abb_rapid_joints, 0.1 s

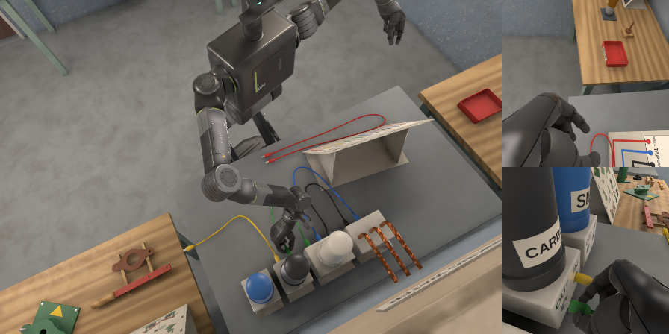R joints 89 36 -126 90 -126 83 7, 522 -344 886, 51 -11 -85, -29 -95 -6, 3, tips 16 34 124, 17 60 126, 7 46 62, -10 44 55, -22 42 50. L joints 127 108 -86 134 -93 103 -56, 287 430 1204, 53 -46 -71, -13 -88 46, 16, tips 15 -25 124, 16 -69 126, 7 -43 74, -10 -40 66, -21 -39 59. Torso joints 369. Base. Camera 629 -528 2089, -34 24 -91, 67 74 -6
T_ROB_R: MoveAbsJ [89.1,36.3,-126.5,89.8,-126.3,83.4,6.7], vmax, fine, tool0;
T_ROB_R: g_MoveTo 3.3;
T_ROB_R: Set_thumb [15.7,34.4,124.0];
T_ROB_R: Set_index [16.7,59.9,125.8];
T_ROB_R: Set_middle [6.8,45.5,61.7];
T_ROB_R: Set_ring [-10.0,43.6,55.1];
T_ROB_R: Set_little [-22.3,42.4,50.2];
T_ROB_L: MoveAbsJ [127.1,107.9,-85.8,134.3,-92.9,102.6,-55.8], vmax, fine, tool0;
T_ROB_L: g_MoveTo 16.0;
T_ROB_L: Set_thumb [14.9,-24.9,124.2];
T_ROB_L: Set_index [15.5,-68.8,125.9];
T_ROB_L: Set_middle [6.6,-43.2,73.6];
T_ROB_L: Set_ring [-10.1,-40.2,66.3];
T_ROB_L: Set_little [-21.3,-39.2,59.2];
Set_torso [369.5];
Set_base [0.0,0.0,0.0];

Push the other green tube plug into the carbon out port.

T_ROB_R: MoveAbsJ [88.7,35.4,-126.0,87.1,-125.9,82.5,5.2], vmax, fine, tool0;
T_ROB_R: g_MoveTo 0.0;
T_ROB_R: Set_thumb [21.7,62.4,112.0];
T_ROB_R: Set_index [21.7,30.9,111.8];
T_ROB_R: Set_middle [6.8,45.5,62.7];
T_ROB_R: Set_ring [-10.1,43.7,54.7];
T_ROB_R: Set_little [-22.0,42.4,49.9];
T_ROB_L: MoveAbsJ [127.1,107.8,-85.9,134.3,-93.0,102.5,-55.7], vmax, fine, tool0;
T_ROB_L: g_MoveTo 16.1;
T_ROB_L: Set_thumb [15.0,-24.5,124.4];
T_ROB_L: Set_index [15.9,-69.6,125.9];
T_ROB_L: Set_middle [6.5,-43.2,73.8];
T_ROB_L: Set_ring [-10.3,-39.9,66.0];
T_ROB_L: Set_little [-21.0,-39.3,59.3];
